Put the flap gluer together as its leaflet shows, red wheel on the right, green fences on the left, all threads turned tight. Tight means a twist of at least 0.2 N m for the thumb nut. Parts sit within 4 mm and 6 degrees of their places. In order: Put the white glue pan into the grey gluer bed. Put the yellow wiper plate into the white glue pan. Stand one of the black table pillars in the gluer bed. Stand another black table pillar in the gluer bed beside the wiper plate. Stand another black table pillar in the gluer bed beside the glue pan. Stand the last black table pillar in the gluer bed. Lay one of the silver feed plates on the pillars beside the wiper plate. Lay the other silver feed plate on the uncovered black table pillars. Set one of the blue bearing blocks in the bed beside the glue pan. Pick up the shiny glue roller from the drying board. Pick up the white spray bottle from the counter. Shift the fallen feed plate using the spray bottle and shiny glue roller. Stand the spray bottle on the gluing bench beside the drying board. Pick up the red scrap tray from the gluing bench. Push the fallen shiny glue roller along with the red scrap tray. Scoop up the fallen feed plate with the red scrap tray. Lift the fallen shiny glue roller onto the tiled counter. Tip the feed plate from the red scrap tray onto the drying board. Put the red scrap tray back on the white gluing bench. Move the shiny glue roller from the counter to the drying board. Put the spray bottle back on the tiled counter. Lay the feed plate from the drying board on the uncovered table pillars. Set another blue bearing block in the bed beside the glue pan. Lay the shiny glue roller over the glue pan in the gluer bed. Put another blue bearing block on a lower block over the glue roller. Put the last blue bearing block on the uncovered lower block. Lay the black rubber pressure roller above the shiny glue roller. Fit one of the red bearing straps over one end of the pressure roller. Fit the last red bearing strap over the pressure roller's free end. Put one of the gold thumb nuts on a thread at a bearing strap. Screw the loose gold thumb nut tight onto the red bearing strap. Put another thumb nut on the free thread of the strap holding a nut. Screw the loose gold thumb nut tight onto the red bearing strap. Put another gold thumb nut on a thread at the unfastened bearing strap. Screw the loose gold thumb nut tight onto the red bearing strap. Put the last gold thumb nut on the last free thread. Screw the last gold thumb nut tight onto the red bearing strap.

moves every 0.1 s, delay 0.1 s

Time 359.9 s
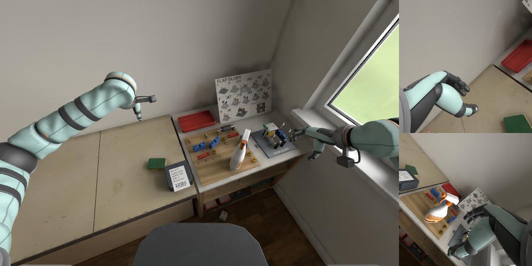C550 R587602318498600503465496594064t512501604i518578605m503577605e633573235 L442600359500600500541500409030t513482605i517439605m503439605e394573291 E500548

R512499479497514499500e490521484 L500491507500493500500
R507499487498509499500e494511491 L499494505500495500500
R503498494499504499500e498504497 L499495503
hold
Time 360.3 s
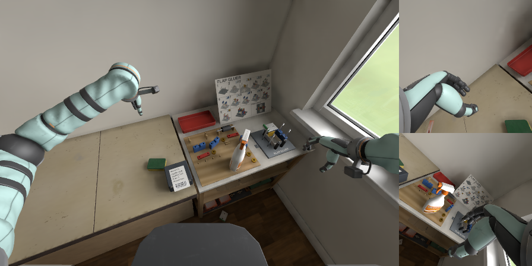C550 R592602310500600500483500599064t512501604i518578605m503577605e628585226 L442597363500600500549500413030t513482605i517439605m503439605e398571295 E500548

hold
hold
hold
hold
L499499499 B500500496
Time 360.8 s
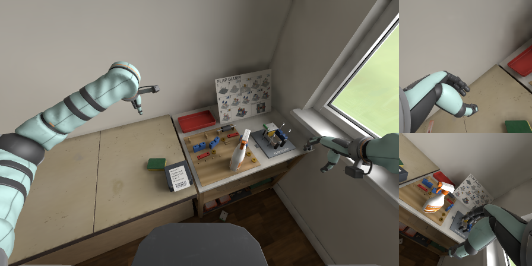C550 R592602310500600500483500599064t512501604i518578605m503577605e629584226 L442597363500600500549500413030t513482605i517439605m503439605e398570295 E500548

B501500483
B501501466
B502501451
B502501442
